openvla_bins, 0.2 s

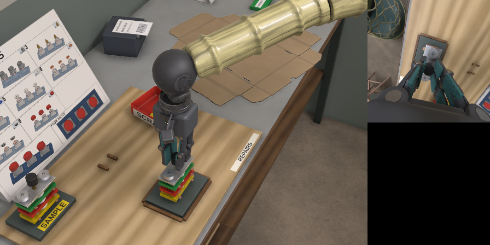R -16 73 1156, 0 74 67, -88 -32 36, 21. Camera 1774, -1 -74 -68

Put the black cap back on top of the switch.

128 128 128 128 128 128 87
